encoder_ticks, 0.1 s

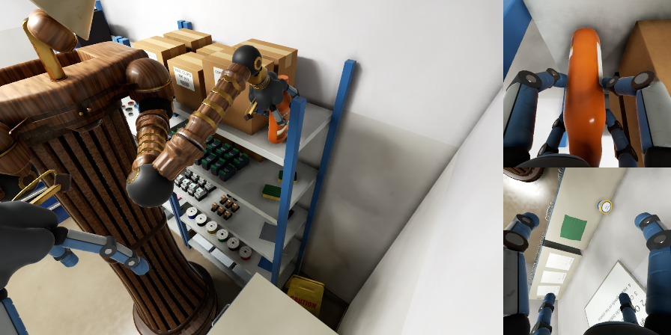R joints 59 109 -54 106 106 -107 75, 619 -281 873, 29 1 -96, 90 -34 27, 195, tips 0 -110 179, 109 0 179, 0 109 179, -109 0 179. L joints -42 91 54 129 -111 -78 -50, 466 505 783, 3 62 -78, -72 -53 -44, 68, tips 0 44 178, 51 -1 179, 4 -44 178, -49 2 178. Torso joints 807. Camera 909 -216 1265, -46 57 -68, 78 62 0
2718,3289,1433,3255,3256,832,2905,195,0,-110,179,109,0,179,0,109,179,-109,0,179,1576,3083,2664,3515,784,1157,1480,68,0,44,178,51,-1,179,4,-44,178,-49,2,178,807

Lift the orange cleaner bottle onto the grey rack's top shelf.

2717,3290,1432,3254,3256,832,2905,195,0,-110,179,109,0,179,0,109,179,-109,0,179,1576,3081,2667,3516,786,1158,1481,70,0,45,178,53,-1,179,4,-45,178,-50,2,178,807
